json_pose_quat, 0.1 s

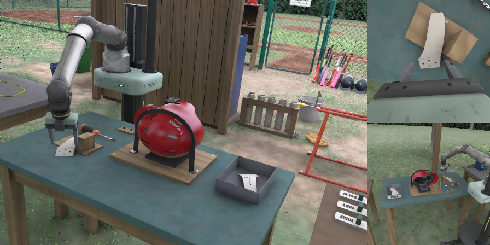R 630 225 59, -18 -12 -98, -55 83 0, 78. Base. Camera 1495 1186 656, -83 -42 -37, -48 87 8
{"arm": {"position": [0.630, 0.225, 0.059], "rotation": [0.104, 0.286, -0.952, 0.032], "gripper": 0.078}, "base": [0.000, 0.000, 0.000]}

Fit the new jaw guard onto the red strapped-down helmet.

{"arm": {"position": [0.628, 0.225, 0.049], "rotation": [0.106, 0.286, -0.952, 0.033]}}
